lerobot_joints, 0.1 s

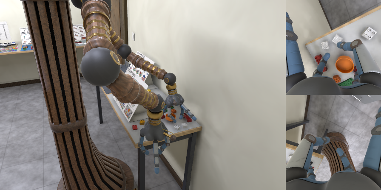R joints 105 76 -147 120 41 -55 -122, 256 -480 119, 0 0 -100, -95 33 0, 41, tips 0 -31 179, 146 0 157, 0 30 179, -145 0 159. L joints 10 35 -83 71 38 -59 82, 577 -190 62, 11 -31 -95, -94 -33 0, 41, tips 0 30 179, 146 0 158, 0 -31 179, -147 0 156. Torso joints 614. Base. Camera -112 -1227 864, 34 82 -45, 92 -38 0
{"right_j1.pos": 105.1, "right_j2.pos": 76.1, "right_j3.pos": -146.7, "right_j4.pos": 120.2, "right_j5.pos": 40.9, "right_j6.pos": -54.7, "right_j7.pos": -121.6, "right_grip.pos": 21, "right_thumb_x.pos": 0.0, "right_thumb_y.pos": -30.6, "right_thumb_z.pos": 179.2, "right_index_x.pos": 146.1, "right_index_y.pos": 0.0, "right_index_z.pos": 157.4, "right_middle_x.pos": -0.1, "right_middle_y.pos": 30.2, "right_middle_z.pos": 179.0, "right_ring_x.pos": -144.5, "right_ring_y.pos": 0.3, "right_ring_z.pos": 159.0, "left_j1.pos": 9.8, "left_j2.pos": 35.0, "left_j3.pos": -82.8, "left_j4.pos": 71.0, "left_j5.pos": 38.2, "left_j6.pos": -59.5, "left_j7.pos": 81.5, "left_grip.pos": 21, "left_thumb_x.pos": 0.0, "left_thumb_y.pos": 30.0, "left_thumb_z.pos": 179.1, "left_index_x.pos": 145.8, "left_index_y.pos": 0.0, "left_index_z.pos": 157.8, "left_middle_x.pos": -0.2, "left_middle_y.pos": -30.5, "left_middle_z.pos": 179.0, "left_ring_x.pos": -147.3, "left_ring_y.pos": -0.1, "left_ring_z.pos": 156.3, "t1.pos": 613.7, "forward.pos": 0.0, "left.pos": 0.0, "turn_left.pos": 0.0}

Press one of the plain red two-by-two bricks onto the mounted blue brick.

{"right_j1.pos": 105.1, "right_j2.pos": 76.1, "right_j3.pos": -146.7, "right_j4.pos": 120.2, "right_j5.pos": 40.9, "right_j6.pos": -54.7, "right_j7.pos": -121.6, "right_grip.pos": 21, "right_thumb_x.pos": 0.0, "right_thumb_y.pos": -31.4, "right_thumb_z.pos": 179.2, "right_index_x.pos": 146.3, "right_index_y.pos": 0.0, "right_index_z.pos": 157.1, "right_middle_x.pos": 0.4, "right_middle_y.pos": 30.5, "right_middle_z.pos": 178.9, "right_ring_x.pos": -146.1, "right_ring_y.pos": 0.3, "right_ring_z.pos": 157.6, "left_j1.pos": 11.0, "left_j2.pos": 34.6, "left_j3.pos": -82.9, "left_j4.pos": 72.6, "left_j5.pos": 37.8, "left_j6.pos": -59.7, "left_j7.pos": 81.6, "left_grip.pos": 21, "left_thumb_x.pos": 0.0, "left_thumb_y.pos": 30.0, "left_thumb_z.pos": 179.2, "left_index_x.pos": 145.8, "left_index_y.pos": 0.0, "left_index_z.pos": 157.9, "left_middle_x.pos": -0.2, "left_middle_y.pos": -30.6, "left_middle_z.pos": 179.2, "left_ring_x.pos": -142.8, "left_ring_y.pos": 0.9, "left_ring_z.pos": 160.4, "t1.pos": 613.6, "forward.pos": 0.0, "left.pos": 0.0, "turn_left.pos": 0.0}
